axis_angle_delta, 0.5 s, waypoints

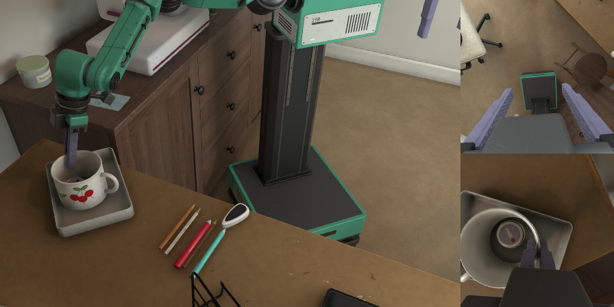R 240 -744 68, 8 -26 -96, -97 -26 -1, 7. L 475 -16 387, 0 0 -100, 0 -100 0, 80. Camera 1092 -668 774, -70 26 -66, 34 94 0

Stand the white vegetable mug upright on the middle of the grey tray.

right position: 0.0 0.0 -0.1; rotation: -0.87 0.49 -0.01 0.5; gripper: 3.4
left position: 0.0 0.0 0.0; rotation: -0.62 -0.77 -0.13 0.1
